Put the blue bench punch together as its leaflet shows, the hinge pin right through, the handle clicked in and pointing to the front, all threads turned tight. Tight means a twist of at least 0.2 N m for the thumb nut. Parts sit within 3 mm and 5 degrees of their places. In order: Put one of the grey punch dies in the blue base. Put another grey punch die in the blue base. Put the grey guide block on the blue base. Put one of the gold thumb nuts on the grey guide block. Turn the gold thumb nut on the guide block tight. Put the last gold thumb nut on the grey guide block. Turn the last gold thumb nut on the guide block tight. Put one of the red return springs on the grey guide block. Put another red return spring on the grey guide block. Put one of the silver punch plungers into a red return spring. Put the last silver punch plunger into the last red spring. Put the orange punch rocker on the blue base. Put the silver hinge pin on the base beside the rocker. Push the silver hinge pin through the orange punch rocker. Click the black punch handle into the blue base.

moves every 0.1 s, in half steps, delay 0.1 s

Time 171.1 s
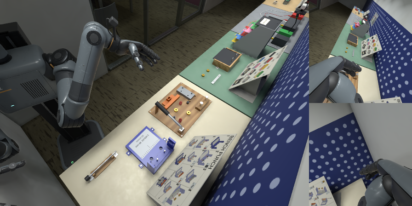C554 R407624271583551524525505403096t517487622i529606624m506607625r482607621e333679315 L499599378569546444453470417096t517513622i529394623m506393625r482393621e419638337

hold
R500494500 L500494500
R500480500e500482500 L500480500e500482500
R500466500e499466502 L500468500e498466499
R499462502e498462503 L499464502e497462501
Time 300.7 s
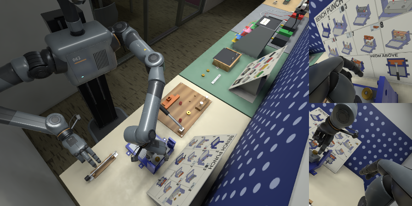C554 R434682309537587467565450443096t517487622i529606623m506607625r487540567e315625348 L511695314500600492400500500046t517496623i527411625m506456575r487460566e506619401

hold
Lt500501501i500499500m500500501
Lt500504500i500495500m500499511
Lt500509500i501490500m500488532
Lt500512499i501486499m500458546
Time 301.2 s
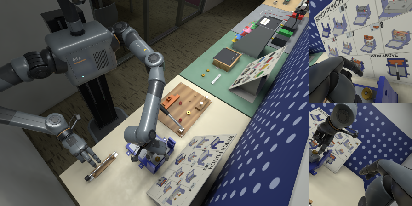C554 R434682309537587467565450443096t517487622i529606623m506607625r487540567e315625348 L511695314499600492400499500048t517498624i528409625m506456578r487460566e506619401

Lt500512498i501491499m500445537
Lt500508498i501494498m500455516
Li500497499m500476501
Lt500502500m500487499
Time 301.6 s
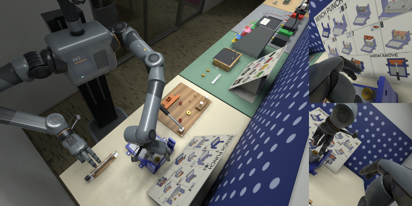C554 R434682309537587467565450443096t517487622i529606623m506607625r487540567e315625348 L511695314500600492400500500096t517512622i529396624m506402625r487460566e506619401

hold
hold
hold
hold
L500508500t500495502i499505502m500506500
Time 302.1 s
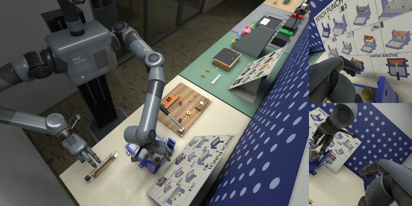C554 R434682309537587467565450443096t517487622i529606623m506607625r487540567e315625348 L511695314500600492400500500096t517513622i529394623m506393625r487460566e506619401

L500514500t500489502i499511501m500511500
L500518500i499511501m500512500
L501518498498500499500t500488501i499511500m500512500
L501518498i499511500m500512500
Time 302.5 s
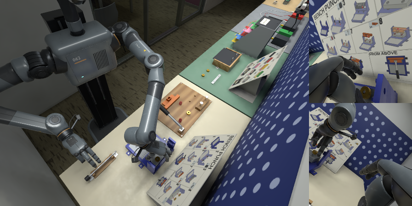C554 R434682309537587467565450443096t517487622i529606623m506607625r487540567e315625348 L511698314500600492400500500083t517504624i528405625m506404625r487460566e505621400

L500516500t500496499i499511500m500512500
Lt500496498i499511500m500512500
Lt500493499i499511500m500512500
Lt500490500i499511500m500512500
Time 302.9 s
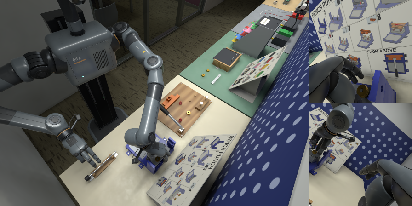C554 R434682309537587467565450443096t517487622i529606623m506607625r487540567e315625348 L511700314500600491400500500060t517495624i527419625m506419625r487460566e504622400

Lt500489500i499512500m500512500
Lt500489500i499513500m500512500
Lt500490500i499506500m500505500
Lt500489500i499507500m500505500
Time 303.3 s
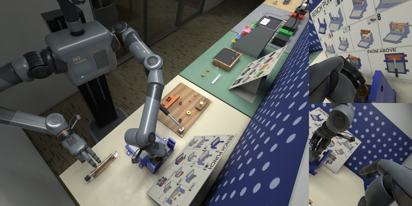C554 R434682309537587467565450443096t517487622i529606623m506607625r487540567e315625348 L511700314500600491400500500035t517484624i525432625m506433625r487460566e504622400

Lt500489500i500502500m500500499
Lt500498499i500503499m500501499
Lt501495498i500506498m500504498r500500499
Lt502485495i499512496m500511496r500500497
Lt503473490i499517494m500515494
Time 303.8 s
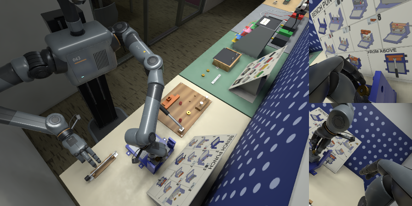C554 R434682309537587467565450443096t517487622i529606623m506607625r487540567e315625348 L512700314500600491400500499021t517473623i525436625m506436624r487460566e504622400

Lt503473490i499517494r500500497
Lt503472490i499518494m500515494r500500497
Lr500500497
Lr500500497
Lr500500497
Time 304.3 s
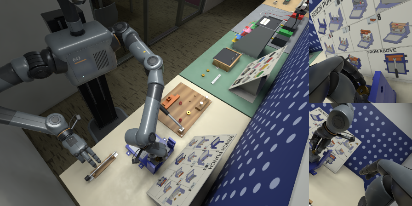C554 R434682309537587467565450443096t517487622i529606623m506607625r487540567e315625348 L512701313500600491400500500018t517472623i525438625m506437624r487460561e504622400

Lt502475491i499516494m500514494
Lt502476492r500499498
Lt502477492i499515495m500513495
Lt502478493i499514495r500499499
Lt502479493m500512495r500499499
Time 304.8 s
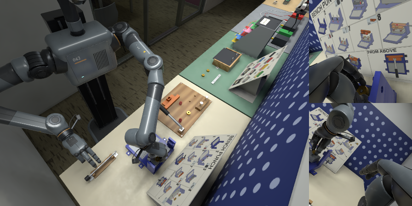C554 R434682309537587467565450443096t517487622i529606623m506607625r487540567e315625348 L512700313500600491400500500018t517472623i525438625m506437624r487458557e504622400

Lr500499499
L497500501500504500500t502480493r500499499
L497500501500516500500
L499500502500530500500
L499500502500542500500t502478493
L499500502500552500500
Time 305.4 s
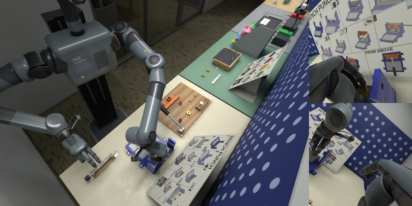C554 R434682309537587467565450443096t517487622i529606623m506607625r487540567e315625348 L512701313500600491400500507018t517472623i525438625m506438624r486458557e507621402

L499500502500558500500t502477492i499515495m500512495
L499500502502562501500t501483495i499512496m500509496
L499500502502562501500t501482495m500510496
L499500502500562500500t501480493i499514495m500511495
